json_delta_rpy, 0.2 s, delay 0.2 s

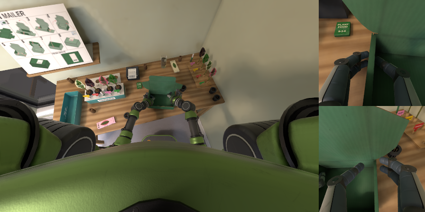R 510 -125 119, 79 -2 -62, -2 -100 1, 35, tips 0 -26 146, 12 25 146, -12 25 147. L 528 91 30, 78 -2 -63, -4 -100 -2, 10, tips 0 14 145, 12 -14 147, -12 -14 146. Base. Head 0 69. Camera 89 0 909, 36 0 -93, 0 -100 0

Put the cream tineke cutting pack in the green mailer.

{"right": {"grip": 0.27}, "left": {"position": {"x": -5.9, "y": 0.2, "z": 29.7}, "grip": 0.27}}
